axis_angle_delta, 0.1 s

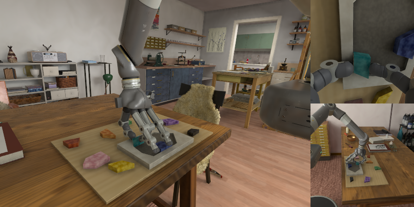R 476 243 795, -19 -2 -98, -97 -12 19, 25, tips 0 -27 158, 30 112 167, 0 22 160, -30 112 167. Camera 42 543 1070, 73 -63 -27, -64 -77 4

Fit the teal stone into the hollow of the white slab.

position: 0.1 0.0 1.2; rotation: -0.03 0.01 1.00 0.5; gripper: 3.8; thumb: 0.0 -0.7 0.0; index: 0.0 0.5 -0.3; middle: 0.0 0.9 0.0; ring: 0.0 0.5 -0.3
